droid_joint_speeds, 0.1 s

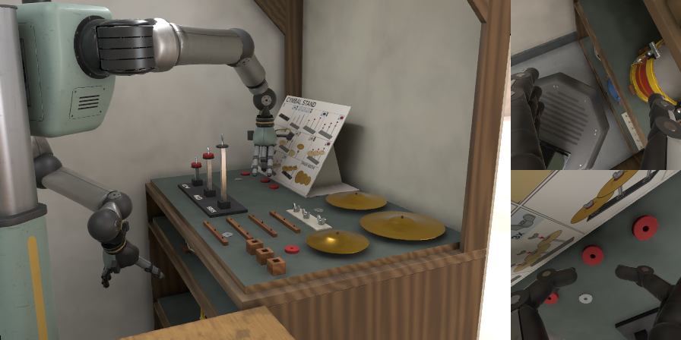R joints 93 14 -127 45 -66 27 -76, 689 -246 861, -1 -1 -100, -93 -36 1, 41, tips 0 -30 129, 23 103 129, 0 29 131, -23 103 129. L joints 16 -4 -96 82 -67 -106 -85, 208 -81 650, 53 15 -83, 37 -93 6, 126, tips 0 76 145, 23 -74 147, 0 -74 147, -23 -74 147. Torso joints 743. Base. Camera -738 -964 1254, 86 45 -24, 47 -88 -1

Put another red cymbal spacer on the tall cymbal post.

[-0.21, -0.14, -0.11, -0.33, 0.13, 0.10, -0.06, 0.67, 0.000, 0.000, 0.000, 0.000, 0.000, 0.000, 0.000, 0.000, 0.000, 0.000, 0.000, 0.000, 0.00, 0.00, 0.00, 0.00, 0.00, 0.00, 0.00, 0.00, 0.000, 0.000, 0.000, 0.000, 0.000, 0.000, 0.000, 0.000, 0.000, 0.000, 0.000, 0.000, 0.001, 0.000, 0.000, 0.00]
